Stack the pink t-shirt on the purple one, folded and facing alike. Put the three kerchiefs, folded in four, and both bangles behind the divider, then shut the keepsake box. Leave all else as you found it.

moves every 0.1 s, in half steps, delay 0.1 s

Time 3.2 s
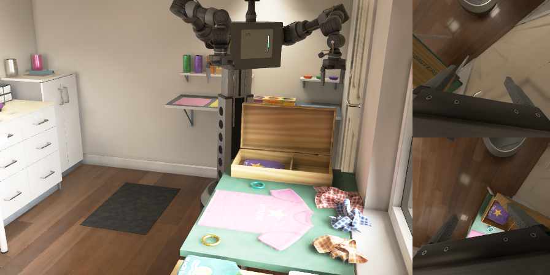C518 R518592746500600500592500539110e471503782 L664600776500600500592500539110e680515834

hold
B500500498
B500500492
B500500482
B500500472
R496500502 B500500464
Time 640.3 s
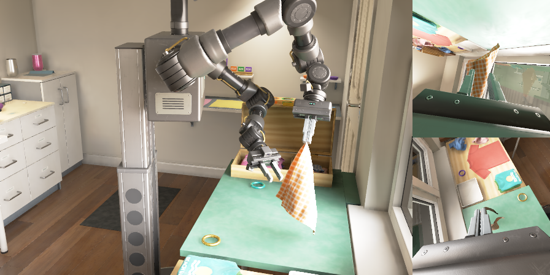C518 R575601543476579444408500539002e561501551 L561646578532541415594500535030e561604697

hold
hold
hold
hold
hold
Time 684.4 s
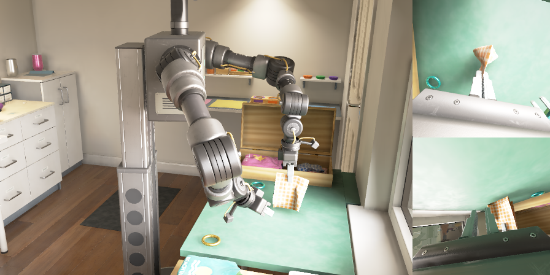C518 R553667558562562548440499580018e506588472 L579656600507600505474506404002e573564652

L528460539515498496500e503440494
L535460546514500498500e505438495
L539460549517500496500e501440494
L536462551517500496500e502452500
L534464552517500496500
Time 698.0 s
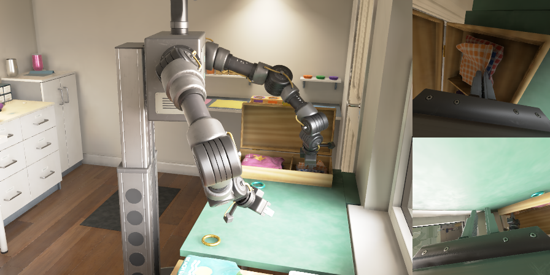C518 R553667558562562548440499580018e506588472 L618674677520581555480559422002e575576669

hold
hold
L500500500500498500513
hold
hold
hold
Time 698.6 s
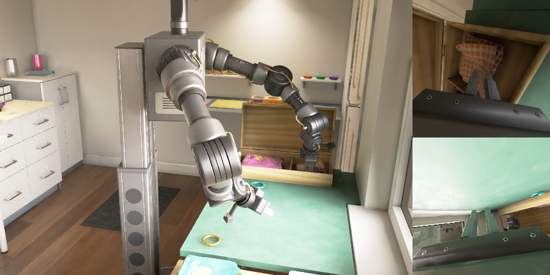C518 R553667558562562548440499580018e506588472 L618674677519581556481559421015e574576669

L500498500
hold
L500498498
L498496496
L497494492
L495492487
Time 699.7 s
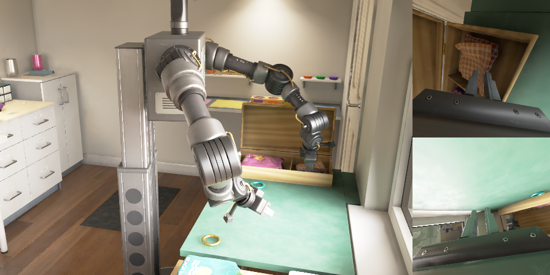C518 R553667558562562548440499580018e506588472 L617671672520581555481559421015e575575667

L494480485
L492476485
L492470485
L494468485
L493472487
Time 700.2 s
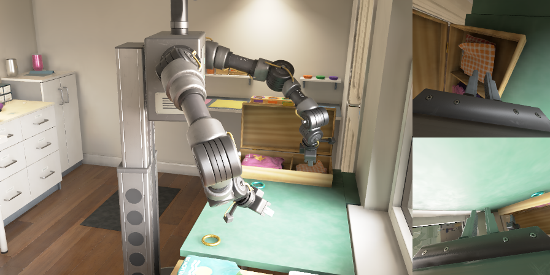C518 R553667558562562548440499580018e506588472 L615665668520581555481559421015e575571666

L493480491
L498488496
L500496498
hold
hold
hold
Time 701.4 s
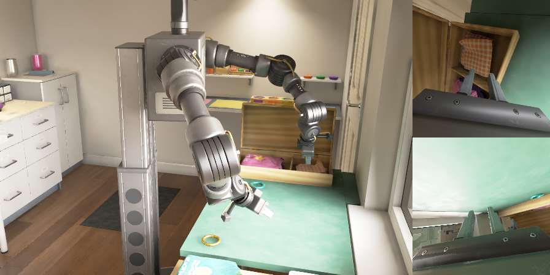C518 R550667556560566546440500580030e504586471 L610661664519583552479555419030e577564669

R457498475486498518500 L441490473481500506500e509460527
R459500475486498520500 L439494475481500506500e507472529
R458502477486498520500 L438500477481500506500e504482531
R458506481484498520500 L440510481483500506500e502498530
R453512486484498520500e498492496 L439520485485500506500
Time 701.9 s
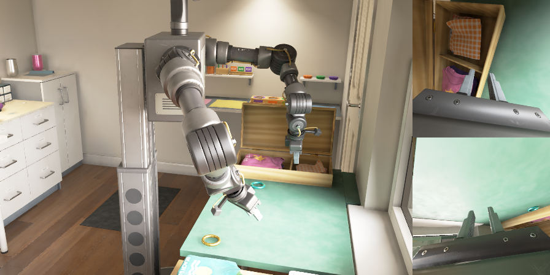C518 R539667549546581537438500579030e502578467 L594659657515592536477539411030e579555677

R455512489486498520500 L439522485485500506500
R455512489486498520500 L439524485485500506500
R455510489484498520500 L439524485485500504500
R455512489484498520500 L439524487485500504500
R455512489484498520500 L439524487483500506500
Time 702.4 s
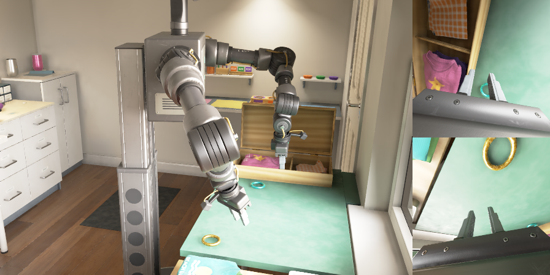C518 R528670546532591527437500578030e504577467 L580664653512596526476528407030e579560682

R455512489484498520500e535508514 L439524487485500506500
R453512486484500520500e544510519 L439524487485500504500e493538527
R453510486484500520500e555512527 L439524487485500504500
R455510487484498520500e566514534 L441524487485500504500
R459510491486498518500e566518538 L447520488487502505500
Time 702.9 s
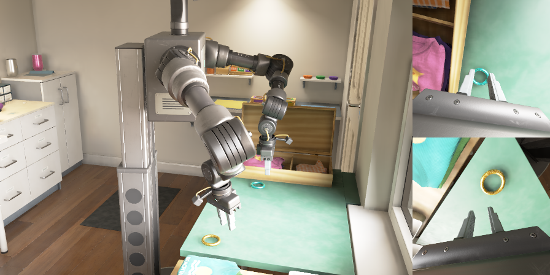C518 R516672543515598512436500577030e516579473 L563671650507599511475513404030e577570689

R465510490488498515500e560514541 L455516491489500505500
R477506493491500511500e543516529 L470510495492500503500
R489502495 L484506496
R494502499498500504500 L492504499
hold
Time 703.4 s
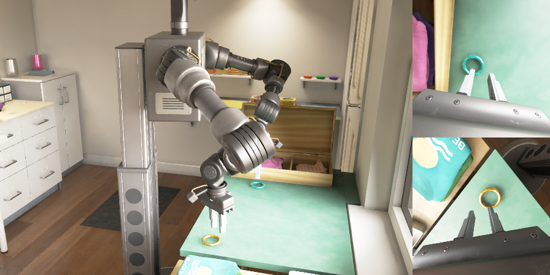C518 R510674541505600505436500577030e525582478 L555674648505600504474505404030e576574691

R500500500
hold
hold
hold
R500502500 L500500500
R500506500 L500504500
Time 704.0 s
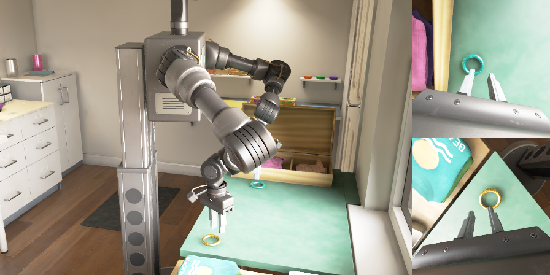C518 R510674541505600504436500577030e525582479 L555674648505600504474505404030e576574691

R498514500 L500514500498500502500
R496524498498500502500 L500524502
R496532498 L500532502498500502500
R498534498498500502500 L498536502498500502500
R498532498498500502500 L500532500498500502500
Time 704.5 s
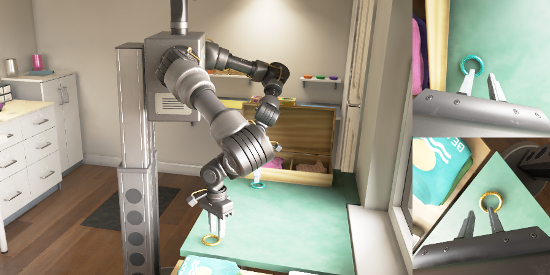C518 R509679540504600503436500577030e523585479 L555679648504600503474504404030e575578693

R498528498 L498528502
R498522500500500502500 L500522500
R498518500 L498520500500500502500
R500516502 L500516500
R500512500 L500512500
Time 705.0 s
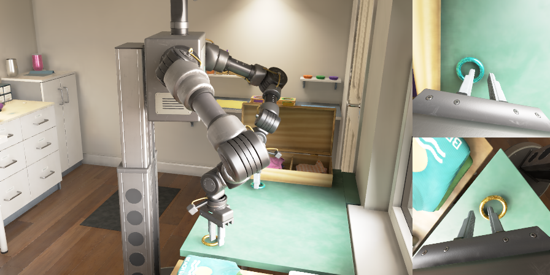C518 R509685540502600502436500577030e522588479 L554685648503600502474503404030e573582694

R502508500 L500508500
R500504500 L500504500
hold
hold
hold
R500500500500500500497 L500500500500500500497
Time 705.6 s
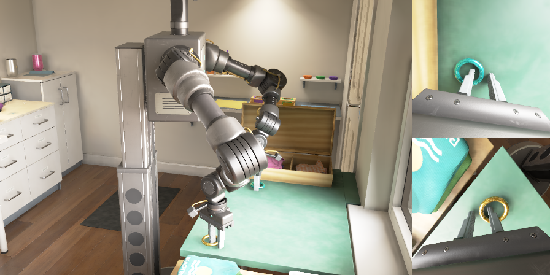C518 R509687540502600502436500577030e521589479 L554687648502600502474503404030e573583694

L500500500500500500497
hold
R498500500500500500497 L500500500500500500497
hold
R500500500500500500497 L500500502500500500497
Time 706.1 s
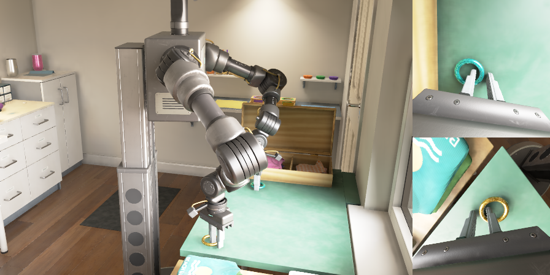C518 R509687540502600502436500577024e520589479 L555687648502600502474503404024e573583694

hold
R500500500500500500497 L500500500500500500497
hold
R500500500500500500497 L498500500500500500497
hold
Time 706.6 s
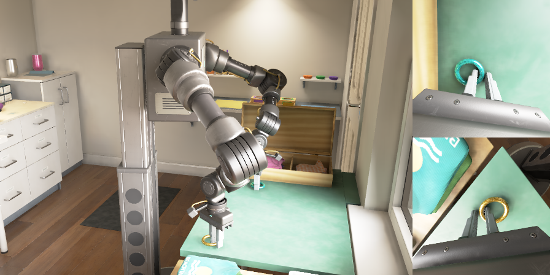C518 R509687540502600502436500577015e520589479 L555687648502600502474503404016e573583694

R500498502500500500497 L500500500500500500497
hold
R500500500500500500497 L500500500500500500497
hold
L500500500500500500497
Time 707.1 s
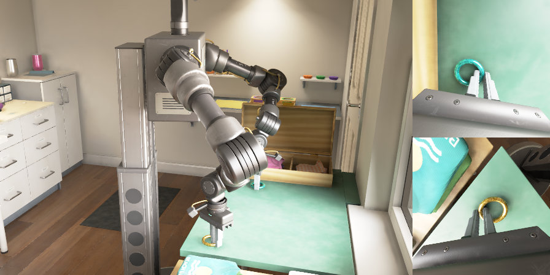C518 R509687540502600503436499577011e521589479 L554687648502600502474503404011e573583694

L500500500
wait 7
R500500500500500500497 L500498500
R500498500 L500496500
R500492500 L500490500
R500486500 L500486500
R500480500 L500480500
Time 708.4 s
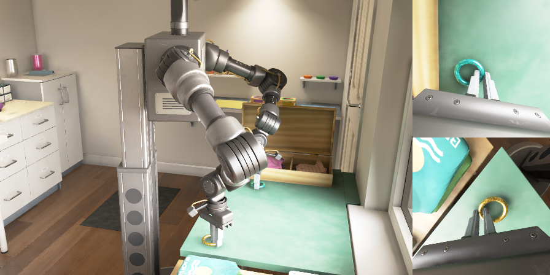C518 R509686540502600503436499577010e521588479 L554686648502600502474503404011e573582694

R502476502500500498500 L502476500
R507476505502500496500 L506468501500500498500
R513476506505500495500 L510464503502500496500
R519476506505500491500 L516458504504500496500
R523476509507500489500 L520454504506500497500e514458486
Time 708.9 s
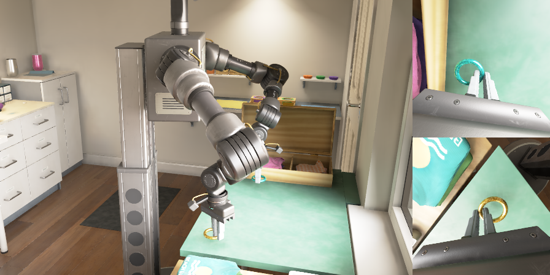C518 R511680541506600505436500577010e520585477 L556678648504600503474504404011e575576694

R527478511510500487500 L522450505506500497500e514454486
R527478511510500487500 L521452507504500496500e511454489
R527480513510500487500 L525456511504500496500
R528480515510500487500 L533462514504500496500
R532484518512498485500 L544474521504500496500
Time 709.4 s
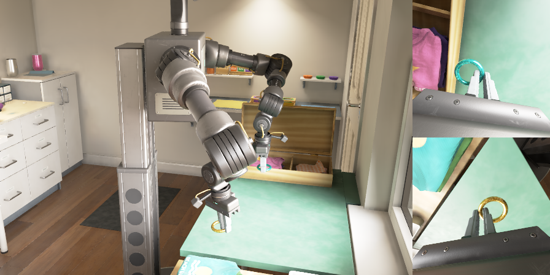C518 R517675544516598512436501577010e513583473 L562667650507599507474509404011e578567692

R534490518512498485500 L551484526
R534492518512498485500 L555490531502500500500
R536492520512498487500 L561492533502500500500
R536492520512498487500 L561492533502500498500
R536492520512498485500 L561492533
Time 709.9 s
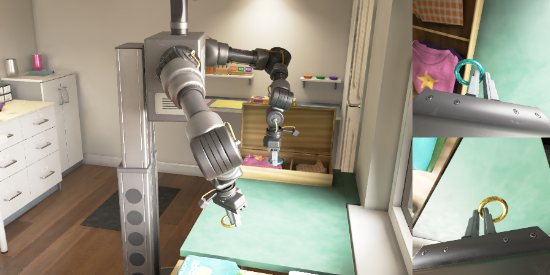C518 R527672549528593523434501576010e505583469 L577663658508599510474512404011e578560701

R534494518512496485500 L559492533
R534494518512496485500 L561494533502500498500
R534492520510498485500 L561494533
R534492522510498487500e502508504 L559494533e499484512
R532494522511498489500e507506505 L553496530
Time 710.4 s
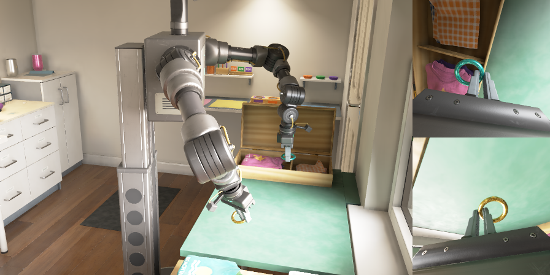C518 R535671553538587531433502574010e502584469 L591662666509599511474513404011e577558706

R530494522511498491500 L551500530500500500500
R525496523509498491500 L545506529
R525496525509498493500 L541508529498500502500
R523498525507496495500 L537512529496500502500
R523496525507498495500 L537512529496500502500
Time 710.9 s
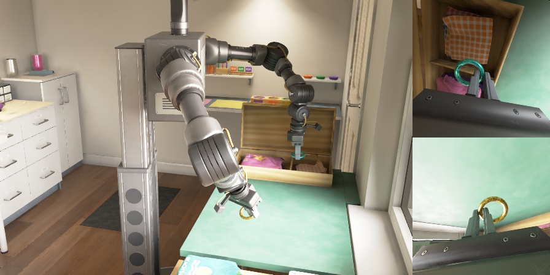C518 R542670559543581539432501573010e504587471 L602663673508599510474512404011e576556709

R523496525507498495500 L537512529
R523498525509498495500 L537512529498500502500
R523498523509496495500 L535512526496500502500
R521498523506496497500 L535512526496500502500
R520496522506498497500 L531510524
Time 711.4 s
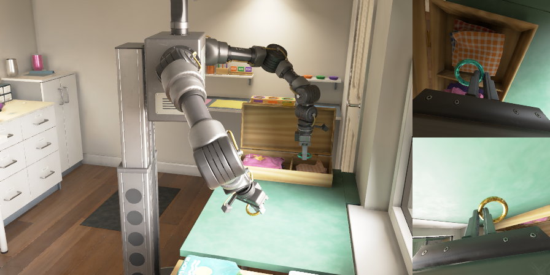C518 R548669565545577546430499571010e507590474 L612666680506600507474508404011e575559711

R518498518504500496500 L526508519498500500500
R511498511 L517504512
R505498507502498498500 L509500507
L502500502500500500500
hold
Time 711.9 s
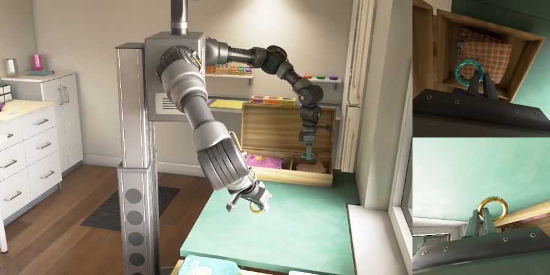C518 R551669569546574548429498570010e510592475 L617667684506600506474507404011e575560711

L500500500
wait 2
L500502500
L500504500
L500510500498500500500
L502516502
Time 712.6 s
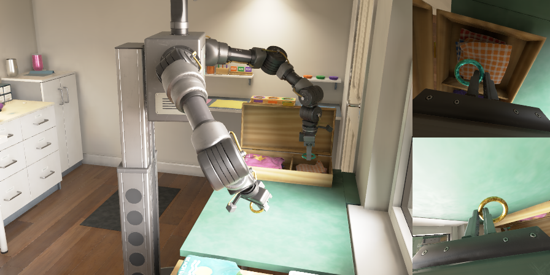C518 R551669569546574549429498570010e509591475 L617668684506600505474507404011e575561711

L502522502498500498500
L504526502496500496500
L506526503
L508522501498500498500
L512516497
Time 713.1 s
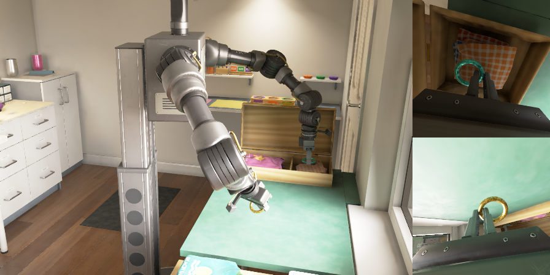C518 R551669569546574549429498570010e509591475 L618674684508600503474505404011e574566710

L512514497498500500500
L514512498
L517510496498500500500
L517508496
L514508498
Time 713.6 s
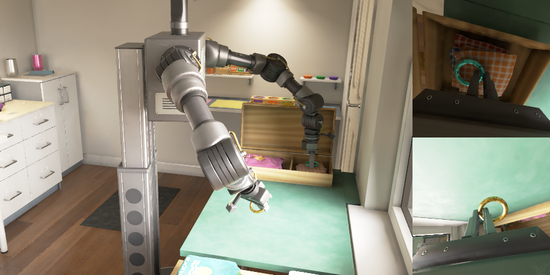C518 R551669569546574549429498570010e509591475 L622677684508600502474504403011e575568707

L512508497500500502500
L510508497500500504500
L510508499502500504500
L508508499502500504500
L508506499502500504500
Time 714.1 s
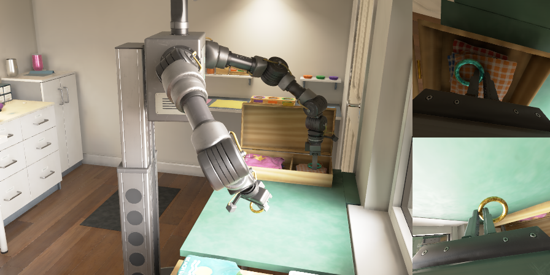C518 R551669569546574549429498570010e509591475 L625679683505600502474504403011e575572702

L506504499
L502502500500500502500
L500502500
hold
hold
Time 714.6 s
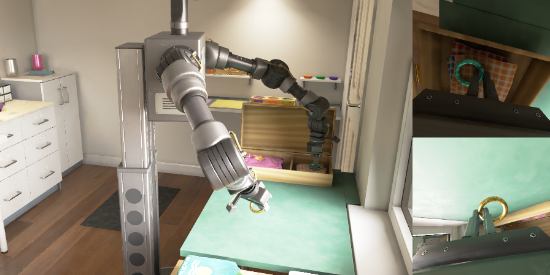C518 R551669569546574549429498570010e509591475 L625680683503600502474503403011e576574697

hold
hold
L500500500500500500511
hold
L500500500
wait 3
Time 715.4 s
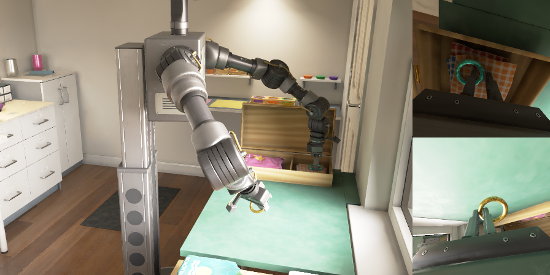C518 R551669569546574549429498570010e509591475 L626680683503600502474503403022e576574697

L500498500
L500496500
L500492500
L500488502
L500482502
L498478500502498500500
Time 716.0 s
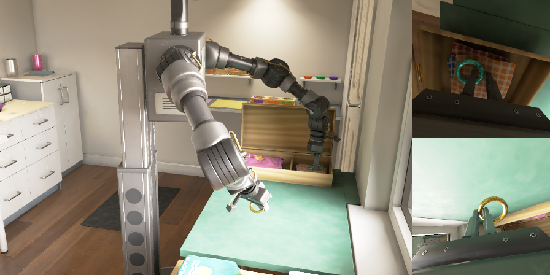C518 R551669569546574549429498570010e509591475 L626679683503600502474503403022e576573698

L496472500e502484514
L494466501502494498500
L492462503504492496500
L490464501504490496500
L492468499504492496500
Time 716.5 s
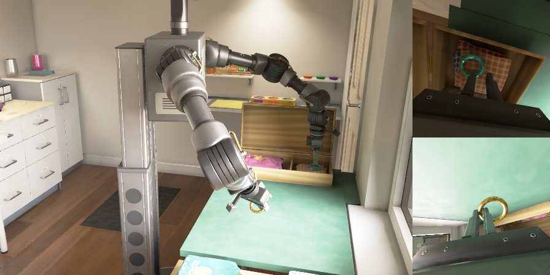C518 R551669569546574549429498570010e509591475 L625672683504600505478505403022e576567703

L494478499502494498500
L498488500502496498500
L498496502
hold
hold
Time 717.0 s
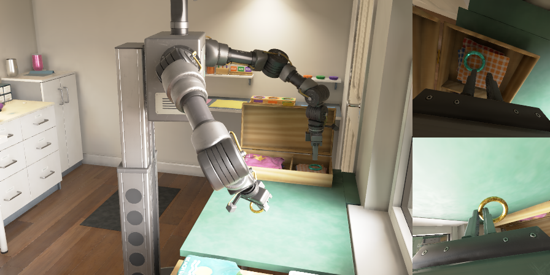C518 R551669569546574549429498570010e509591475 L623667683506600507483508402022e576563706

hold
R500500502 L498496500500498500540
R503498506 L498492498500496500540
R510496517 L494476497502492498540
R517494526500500498500 L490462497502488496540
R524494535 L486446496505482495530
